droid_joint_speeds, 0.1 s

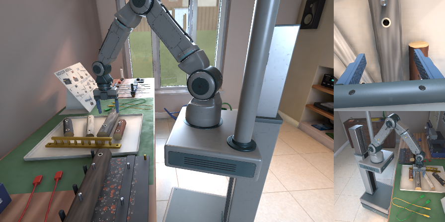R joints 14 36 9 108 -8 37 72, 549 -57 93, 0 1 -100, -95 -30 0, 80. Torso joints 513. Base. Camera 30 674 461, 24 -88 -41, -97 -26 -2

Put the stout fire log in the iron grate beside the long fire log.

[0.03, 0.08, -0.01, -0.04, -0.01, -0.04, -0.03, 0.28, -0.001, 0.000, 0.000, 0.00]
